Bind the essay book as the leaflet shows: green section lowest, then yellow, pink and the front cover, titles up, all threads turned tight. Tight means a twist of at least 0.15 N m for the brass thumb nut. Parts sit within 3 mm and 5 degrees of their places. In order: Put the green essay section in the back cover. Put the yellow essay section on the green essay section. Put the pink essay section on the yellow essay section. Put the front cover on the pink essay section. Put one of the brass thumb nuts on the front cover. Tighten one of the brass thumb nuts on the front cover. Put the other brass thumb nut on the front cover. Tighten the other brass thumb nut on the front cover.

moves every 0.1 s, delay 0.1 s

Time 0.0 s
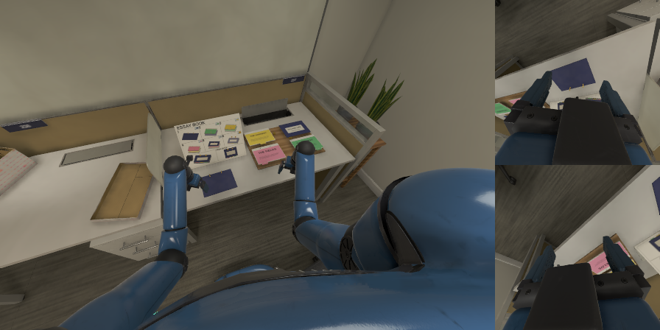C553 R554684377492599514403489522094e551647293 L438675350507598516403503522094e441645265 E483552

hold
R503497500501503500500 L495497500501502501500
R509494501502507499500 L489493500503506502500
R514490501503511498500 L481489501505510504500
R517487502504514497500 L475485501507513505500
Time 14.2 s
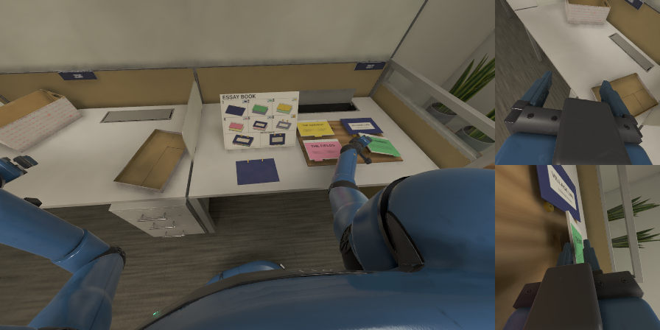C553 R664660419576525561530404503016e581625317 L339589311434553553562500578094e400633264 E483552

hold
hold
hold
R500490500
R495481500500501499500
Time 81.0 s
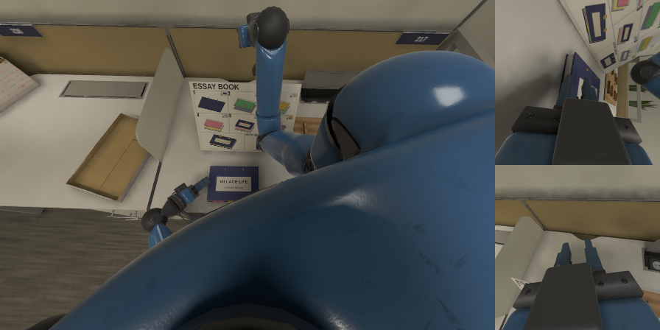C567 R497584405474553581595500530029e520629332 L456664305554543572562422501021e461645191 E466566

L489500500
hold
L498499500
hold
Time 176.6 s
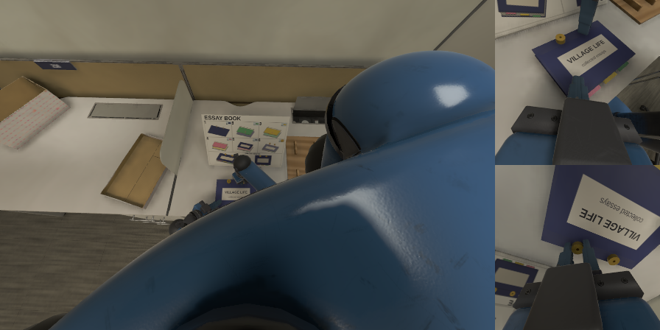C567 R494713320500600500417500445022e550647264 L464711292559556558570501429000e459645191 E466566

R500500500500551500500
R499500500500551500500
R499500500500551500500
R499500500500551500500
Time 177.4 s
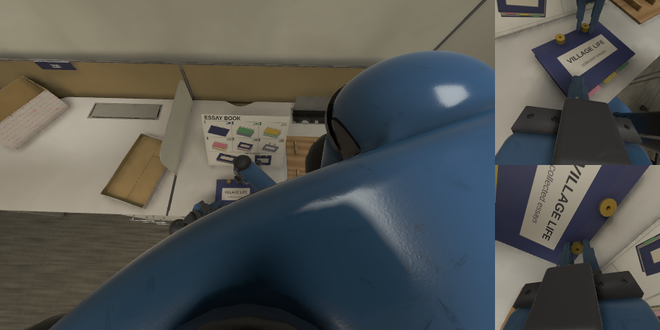C566 R494713320500600500439500579022e550647264 L464711292559557558570501429000e459645191 E466566

R498500500500551500500
R498500500500551500500
R498500501500551500500
R498500501500551501500
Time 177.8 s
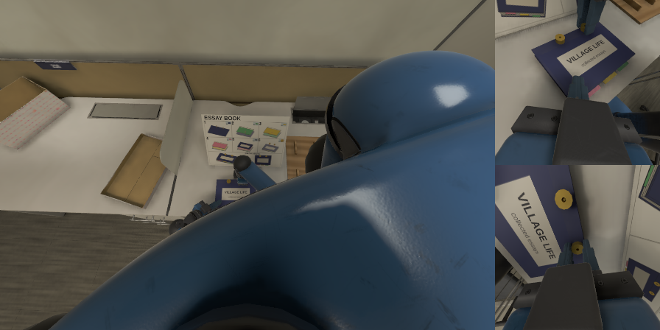C566 R494713319500600500513500599022e550647264 L464711292559557558570501429000e459645191 E466566

R498500501500551501500
R498500501500550500500
R499500501500551500500
R499500501500551500500
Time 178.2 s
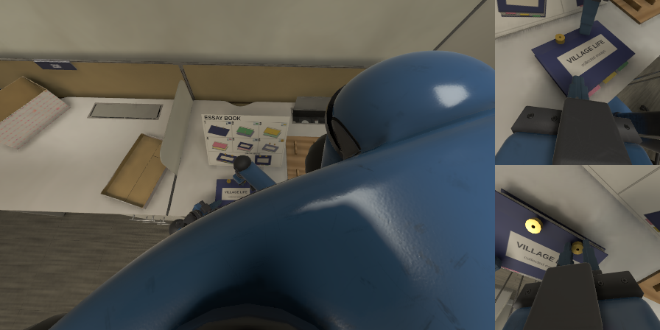C566 R494713319500600500579500562022e550647264 L464711292559556558570501429000e459645191 E466566

R499500502501551500500
R499500502501551500500
R499500502500551500500
R500500502500551500500
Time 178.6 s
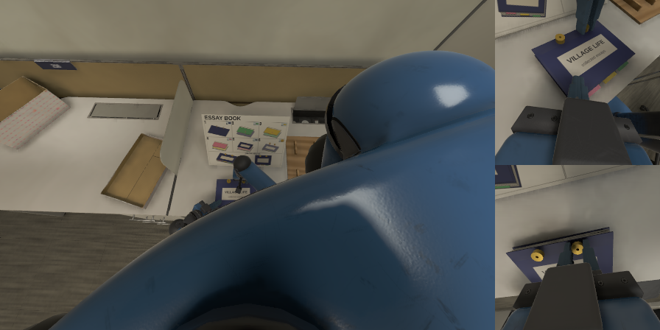C566 R494713319500600500599500488022e550647264 L464711292559556558570501429000e459645191 E466566

R500500501501551500500
R500500501501551500500
R500500501500551500500
R500500501500552500500
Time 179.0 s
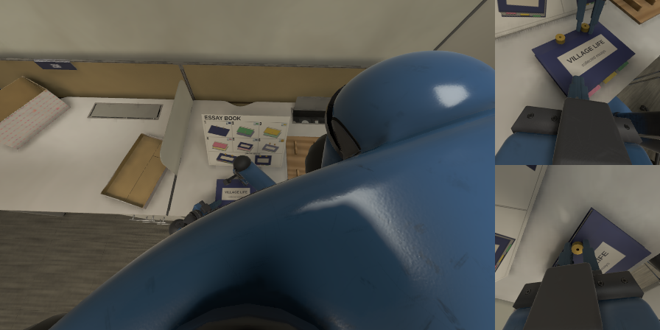C566 R494713319500600500562500422022e551647264 L464711292559556558570501429000e459645191 E466566

R501500501500551500500
R501500501500551500500
R501500500500551500500
R501500500500547500510
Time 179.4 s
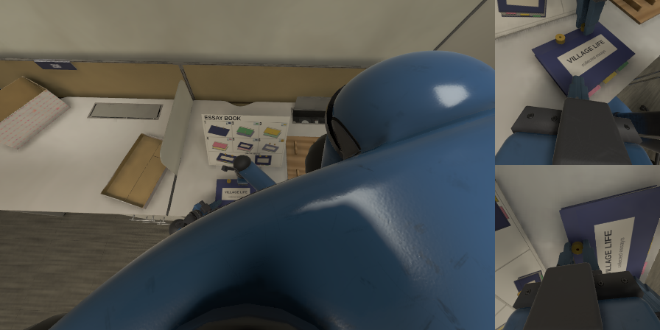C566 R494713320500600500489500401022e550647264 L464711292559556558570501429000e459645191 E466566

R501500500500530500508
hold
hold
hold
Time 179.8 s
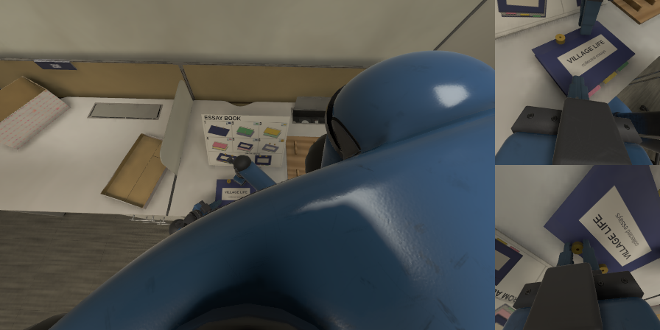C566 R494713320500600500446500416022e550647264 L464711292559556558570501429000e459645191 E466566

R500500500500500500500
hold
hold
hold
R500500500500477499500
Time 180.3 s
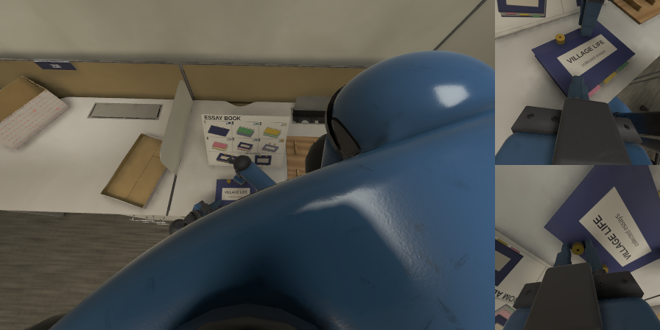C566 R494713319500600500446500416030e550647264 L464711292559556558570501429000e459645191 E466566

R500500500500454499500
R499500501500447500500
R499500501500447500500
R500499501499447500500
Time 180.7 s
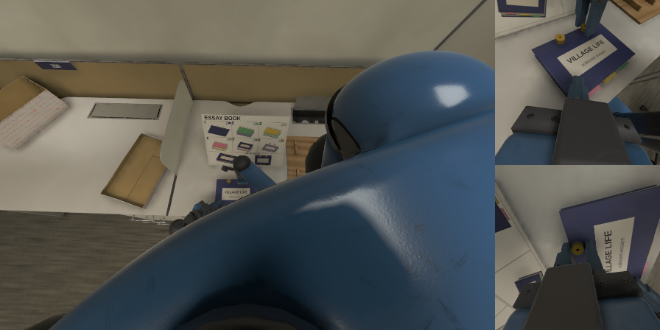C566 R494713320500600500508500400030e550647264 L464711292559556558570501429000e459645191 E466566

R500499500499446500500
R500500500500446500500
R500500500500447500500
R500500501500447500500
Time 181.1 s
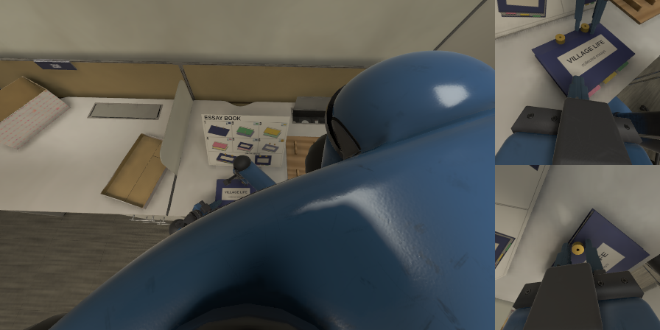C566 R494713319500600500578500438030e550647264 L464711292559556558570501429000e459645191 E466566

R499500501500446500500
R499500500500446500500
R500500500500447500500
R500500500500447500500
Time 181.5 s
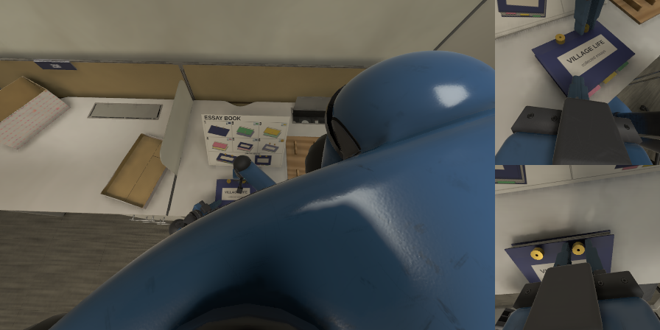C566 R494713320500600501599500515030e550647264 L464711292559556558570501429000e459645191 E466566

R500500500500446500500
R500500500500446500500
R500500500500447500500
R500500500500447499500
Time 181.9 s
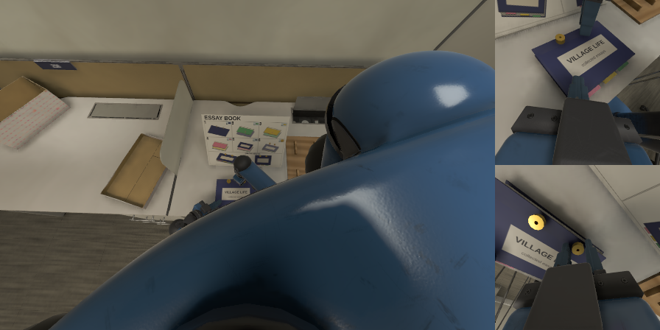C566 R494713320499600500556500583030e551647264 L464711292559556558570501429000e459645191 E466566

R500500500500446499500
R499500501500446500500
R499500501500447500500
R500500500500447500500
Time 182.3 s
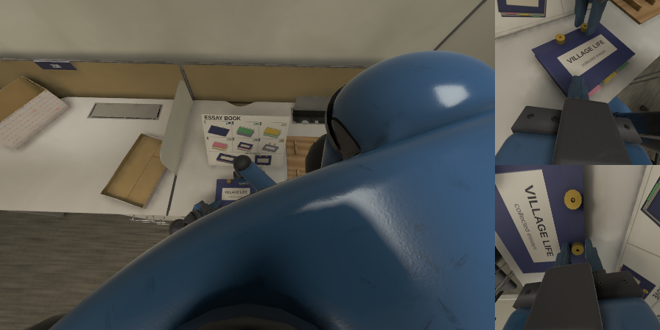C566 R494713320500600500478500598030e550647264 L464711292559556558570501429000e459645191 E466566

R500500500500446500500
R500500500500446500500
R500500500500447500500
R500500500500447500500
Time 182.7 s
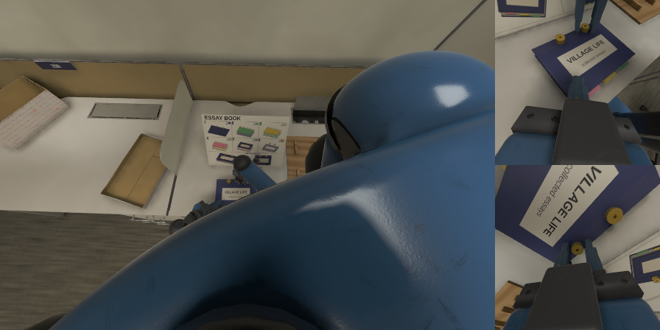C566 R494713319500600500414500550030e550647264 L464711292559556558570501429000e459645191 E466566

R499500501500446500500
R499500501500446500500
R500500500500450500470
R500500500500469500500
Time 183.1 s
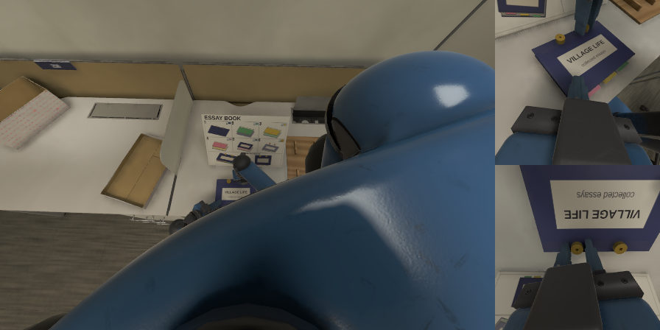C566 R493713320500600500404500471030e550648264 L464711292559556558570501429000e459645191 E466566

R500500500500489500500
hold
hold
hold
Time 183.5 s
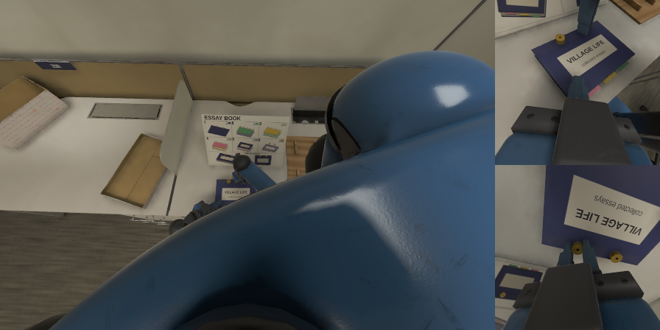C567 R494713319500600500411500454021e550648264 L464711292559556558570501429000e459645191 E466566

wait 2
R499500500500522500500
R499500500500545500500
R499500500500552500500
R499500500500553500500
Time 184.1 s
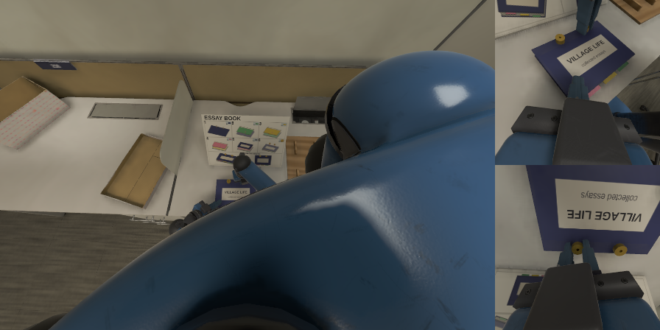C567 R494713319500600500401500485021e550648264 L464711292559556558570501429000e459645191 E466566

R499500500500553500500
R499500500500553500500
R499500500500553500500
R499500500500549500500
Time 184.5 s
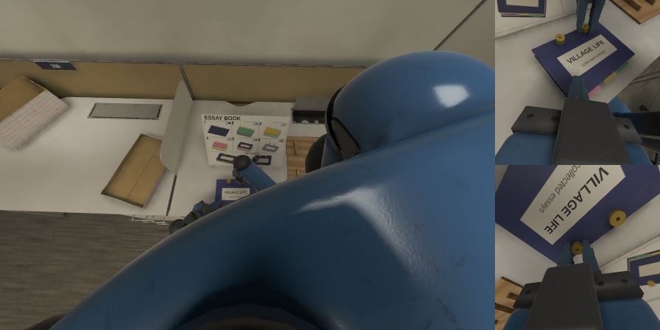C566 R494713319500600500420500560021e550647264 L464711292559556558570501429000e459645191 E466566

R499500501500531500500
hold
hold
hold
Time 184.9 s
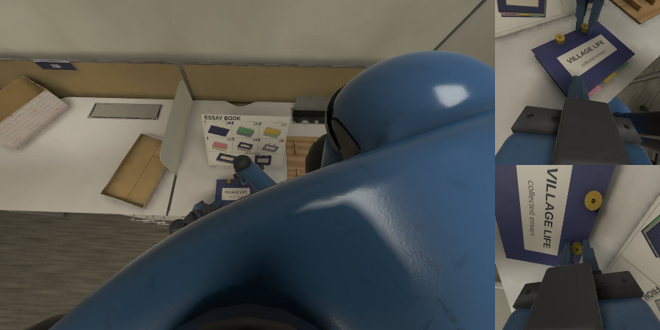C566 R494713320500600500456500590021e550647264 L464711292559556558570501429000e459645191 E466566

R499500501500522500500
R499500501500544500500
R499500501500551500500
R499500501500548500500
